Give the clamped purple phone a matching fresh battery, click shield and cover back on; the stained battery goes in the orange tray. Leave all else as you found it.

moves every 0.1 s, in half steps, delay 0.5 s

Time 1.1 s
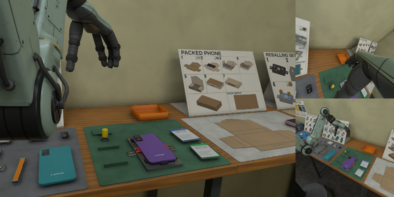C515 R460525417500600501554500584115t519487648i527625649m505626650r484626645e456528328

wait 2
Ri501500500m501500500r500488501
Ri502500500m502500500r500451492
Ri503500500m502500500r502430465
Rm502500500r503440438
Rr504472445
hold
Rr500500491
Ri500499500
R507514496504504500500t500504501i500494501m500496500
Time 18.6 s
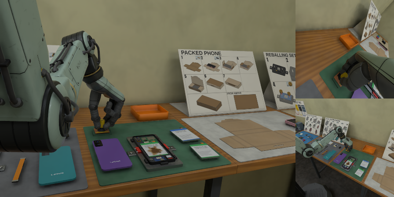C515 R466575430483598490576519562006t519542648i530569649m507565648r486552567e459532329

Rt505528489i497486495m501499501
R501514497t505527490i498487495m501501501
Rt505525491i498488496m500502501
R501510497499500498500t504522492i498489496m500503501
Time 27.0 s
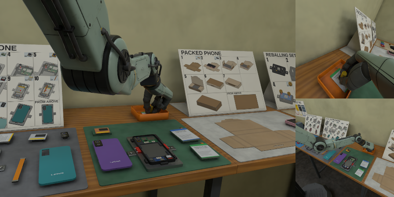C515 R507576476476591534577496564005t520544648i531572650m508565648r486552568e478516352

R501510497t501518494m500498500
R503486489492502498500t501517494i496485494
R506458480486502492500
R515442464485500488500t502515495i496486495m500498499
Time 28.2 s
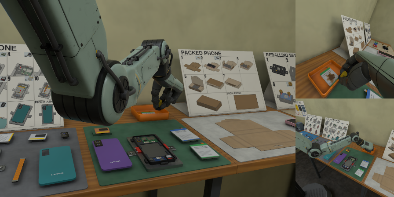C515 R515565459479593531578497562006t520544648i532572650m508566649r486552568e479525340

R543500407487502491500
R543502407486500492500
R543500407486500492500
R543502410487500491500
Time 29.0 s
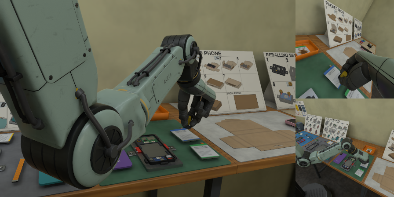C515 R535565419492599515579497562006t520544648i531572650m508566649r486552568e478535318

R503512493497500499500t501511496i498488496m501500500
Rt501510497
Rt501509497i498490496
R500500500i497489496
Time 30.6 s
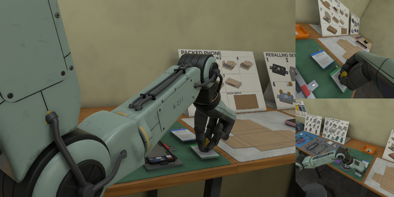C515 R544575402495599513579496562005t520545648i532571650m508566649r486552568e475539305

R500472500t506533484i491474488m500491496
R500464500t506522491i490489496m500491496r500500499
R500474500t504515494i495499500m500491496
R500490500t504517493i495497500m500489495
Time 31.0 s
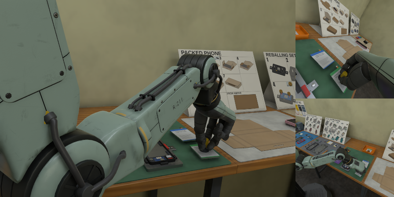C515 R543575402495599513579496562004t520545648i532571650m507565649r486552568e475539305

Rt504517493i495493498m500487494
hold
Rt504517492i496490496m500485492
Ri496490496m500484492
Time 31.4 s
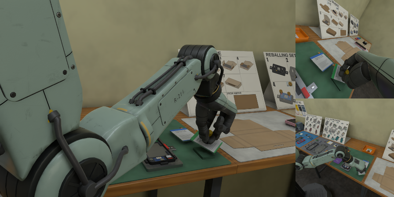C515 R543569402495599513579496562000t518555645i533560647m507565649r486552567e476538306

hold
hold
hold
hold
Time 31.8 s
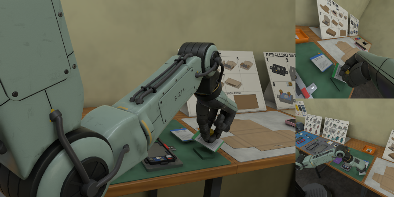C515 R544569402495599513579496562000t518557645i532563648m506566650r486552567e476538306

R491496501492508503500
R480492503486518504500
R472490504480524506500t506519491i496490496r500500501
R462492503475526506500t506523488i496488495m502483491
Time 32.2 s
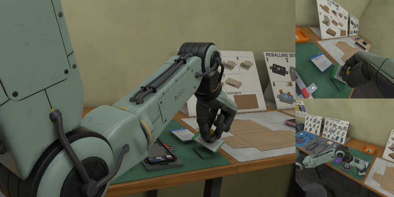C515 R544569402495599513579496562000t517557645i531562648m505565649r486552567e476538306

R444492502475526506500t507526486i496486494m501481490
R426498502475528506500t507527485i495485494m500479489
R416500501475528506500t506527485i494487494m497476487
R410502500476526508500i494487494
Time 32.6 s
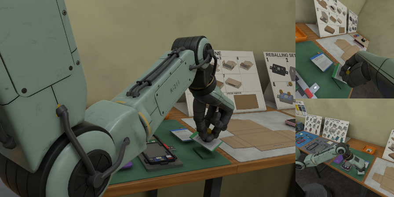C515 R541568402494600507584501554000t517557645i531562648m505565649r486552567e476538309

R411502501476526508500
R417504500476526508500
R433512499481520507500
R451520500487512506500
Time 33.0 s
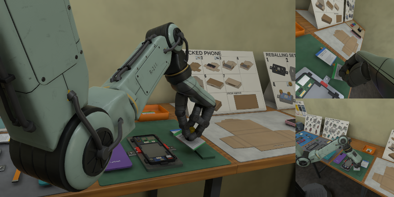C515 R527567401490599491593513534000t518558645i532560648m508568651r486552568e475536317

R474520500
R492514498
Rt507525487i496489495m499477488
Rt506519491i497493497m499481491r500500499
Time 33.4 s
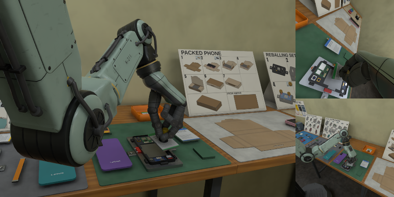C515 R509568400482596478597521513000t517558645i530558647m507568651r486552568e471534325

Rt506517492
hold
Rm503485492
R500500500
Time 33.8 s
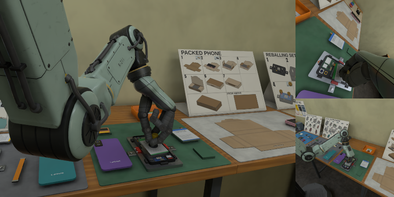C515 R504571400480595475597523509000t517558645i530558647m507568651r486552568e470533327

Rm502484492
Rt506518492i498494497
Rm500480490
R499504503499498498500m500480489
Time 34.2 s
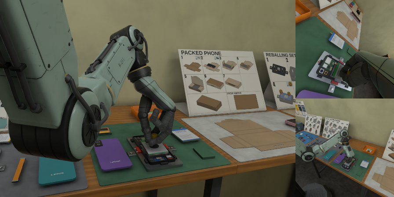C515 R504571400480595475597523509000t516557645i530559648m504564650r486552567e470533326

R500510507495496496500
R501514509t506521489m496476487r500500501
R501514506499498498500t507525487i497494497m496474486
R498512501t507528485i497493497m496473485
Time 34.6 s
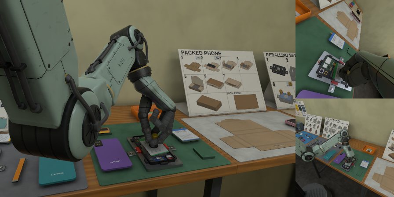C515 R504571400480595475597523509000t516558645i530558648m507568652r486552567e470533326

R495508496501498502500
R496508493
R498508489
R499510491498500504500t508527484
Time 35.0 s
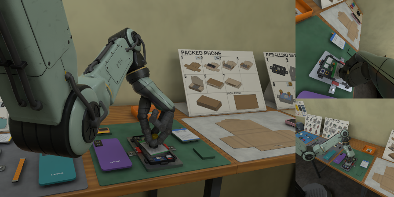C515 R504572401483594472597521510000t517558645i531556647m509569652r486552567e469532328

R502512496494500506500m498473484
R502514499493500507500
R502518499t509528484m498472484
R501518497497502502500t508528485m499474485
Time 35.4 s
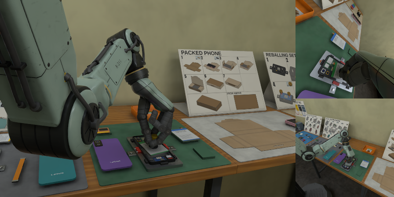C515 R503573401483595472597520511000t517559645i531556647m508568652r486552568e469533327

R501518497i496490495m499477488
R501516497
R502512496i497490494
R503508498i499490494m499475486
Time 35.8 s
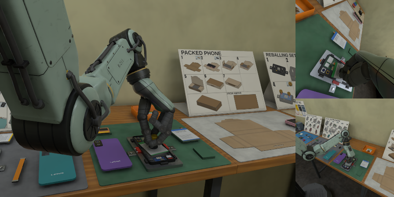C515 R503573400481593470597523511000t516559644i530556647m506566651r486552568e470532329

hold
R498510501499498503500i498493496
Ri496494497
hold
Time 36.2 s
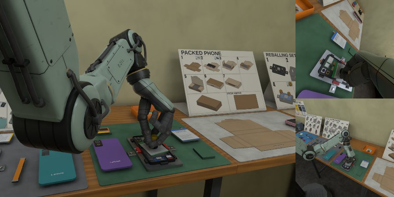C515 R503573400481593469597523509000t514558645i527553646m507568652r486552568e470532329

R501502497
R500496500i496493496
R496486498503494501500
R494476494508484497500i497492496
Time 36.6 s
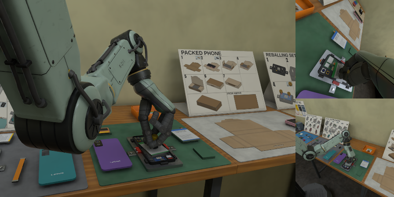C515 R503573400480593469597524510000t517560644i530552645m508566652r486552568e470532329

R494474494511480495500i500494497m499473485
R495476496512480497500
R496480498512480497500m499472484
R499480498511480495500
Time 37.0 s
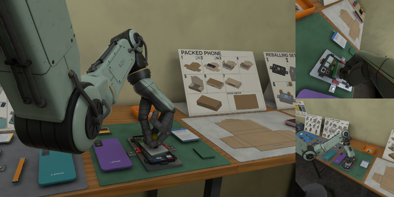C515 R503573400480593468597524510000t515560644i527552645m507568652r486552568e470532329

R502480496510480496500
R507482493511480498500t509523487i500497498m499474486r500500499
R512484493512480497500t509525487i500496498
R512484493511480495500t509526485i499495497m499473485
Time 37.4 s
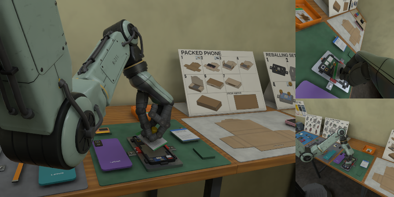C515 R502567399487596474594520526000t515560644i527550645m508569652r486552568e468534324

R509486492511480495500
R507490493512482497500
R510494494511482495500
R508494495511480495500
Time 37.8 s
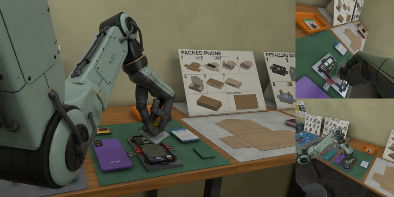C515 R504563399493598481589515542000t515561644i528551645m507568652r486552567e467537317

R507494493510480496500
R506496494511482498500
R502498496511484498500
R502498496510484496500
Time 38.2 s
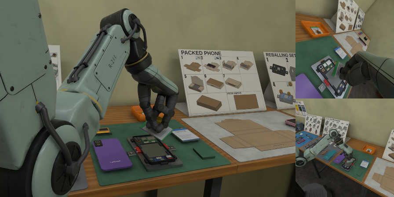C515 R506561398498599489582508556000t515561644i528551645m507568652r486552567e467539309

R503498498510484496500
R501500497508486497500
R499500498506490499500i499496498
Rt508523488i499497499m498474486
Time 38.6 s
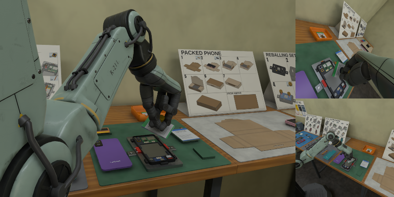C515 R508560397501600497573501568000t515561644i528551645m507568652r486552567e466540302

Rt507516492i500501500m499477488
Rt507515493m499478489
Rm498477488
hold
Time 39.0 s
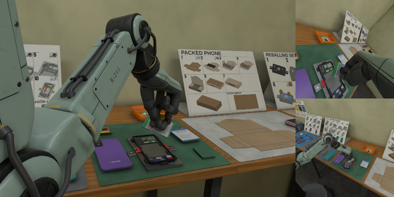C515 R508559397504600503565495576000t515561644i528551645m507568652r486552567e465541296

Ri499497499m503482490
Ri499498500
Ri499499500
hold
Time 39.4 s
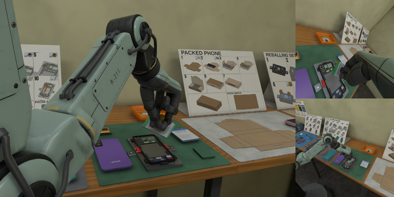C515 R508559397504600504564495576000t515561644i528552645m503566651r486552567e464541295

hold
hold
R508502502493510500500
R519506504484520501500
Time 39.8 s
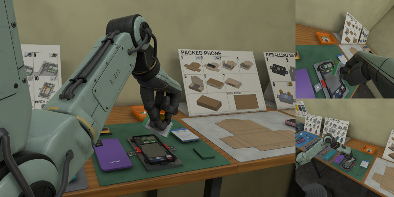C515 R508559397504600504564495576000t516561644i528552646m507568652r486552567e464541295

R529510508480524503500t507517492i499498499m499478489r500500501
R537512510478526502500
R544512510475528501500t507520489i499496498m498476487
R547514508475528501500t508524486i499496497m496472484
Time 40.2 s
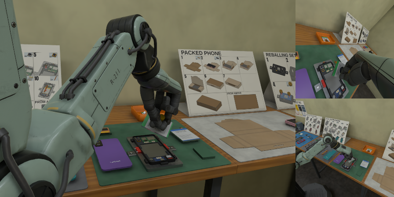C515 R508560397504600503565495576000t516561644i528552646m507568652r486552567e464541295

R552516508478528502500t508525485m496470483
R553516509478528502500t508525486m497471484
R553514509477528500500m498472485
R551514510477528500500m499473485
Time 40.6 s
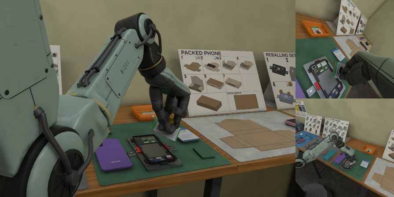C515 R515562398501599487578507562000t516561644i528550645m510570653r486552568e468539307

R547514511479528501500
R544514510479526501500
R537516510479524501500
R528514511481524500500
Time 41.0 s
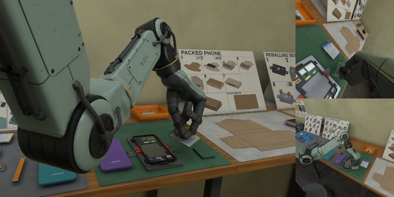C515 R526565399495595470590518541000t516562644i528551645m507568652r486552568e475534323

R519510507486520500500
R511508507488516500500
R505506504493508500500t508522488i499497499m499474486
Rt508523487
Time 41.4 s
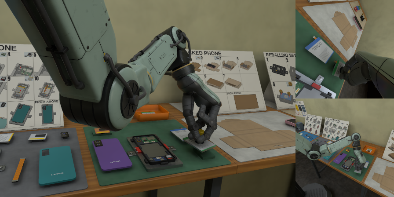C515 R536569401486588456595524518000t516562644i528551645m507568652r486552568e482525337

Rt508522488r500500499
Rt507516492i499500500m499477488
Rt506514493i499501500m499478489
R501504497503500501500i499500500
